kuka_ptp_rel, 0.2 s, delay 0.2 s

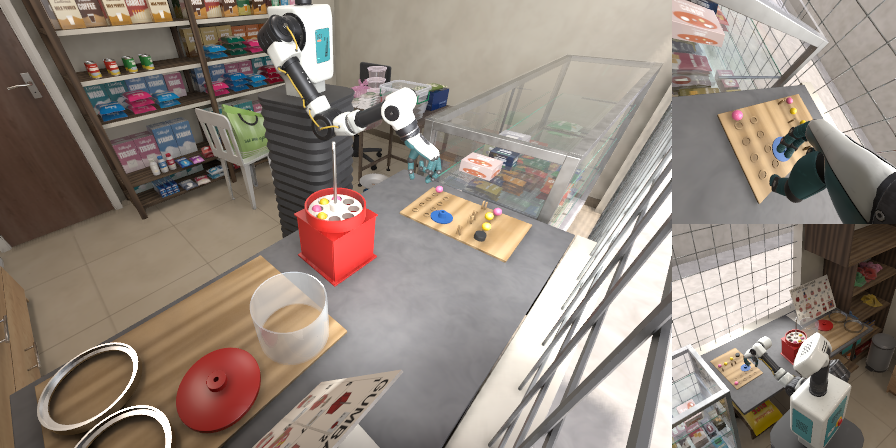R joints 34 0 85 7 -86 -20, 592 -219 117, -3 -10 -99, 94 33 -6, 33, tips 15 23 124, 24 71 126, 7 70 125, -10 41 66, -22 39 59. Torso joints 432. Base. Camera 863 -1052 584, -46 64 -61, 82 57 -3

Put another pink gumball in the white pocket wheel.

PTP_REL {A1 2.36, A2 -2.43, A3 -6.77, A4 2.63, A5 3.35, A6 -2.19}
GRIP(32.7)
